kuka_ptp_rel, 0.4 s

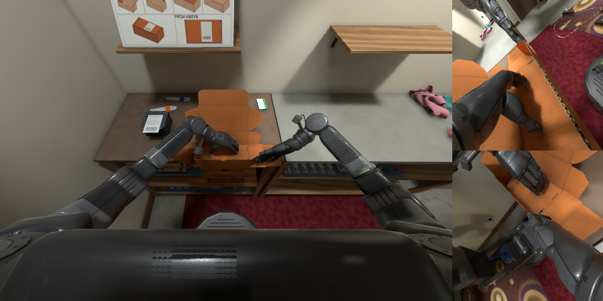R joints 28 43 -35 89 95 -97 17, 309 -194 863, -86 32 -40, 51 58 -63, 29, tips 55 104 74, 25 142 99, 4 153 102, -18 145 97, -40 122 87. L joints 36 17 -48 79 67 -68 -56, 438 10 774, 2 -4 -100, 0 100 -4, 96, tips 14 14 121, 21 -106 124, 4 -107 125, -12 -107 121, -27 -103 103. Torso joints 335. Base. Head 0 58. Camera 63 -2 1411, 52 0 -86, 0 -100 0

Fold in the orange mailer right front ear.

R: PTP_REL {A1 3.19, A2 -4.65, A3 -1.93, A4 -0.92, A5 -1.90, A6 0.22, A7 3.79}
R: GRIP(29.5)
R: SET_index({index_x 0.4, index_y -1.0, index_z 0.1})
L: PTP_REL {A1 -0.03, A2 0.03, A3 0.00, A4 0.08, A5 -0.01, A6 0.00, A7 0.03}
L: GRIP(90.6)
L: SET_thumb({thumb_x 0.4, thumb_y 1.0, thumb_z -0.1})
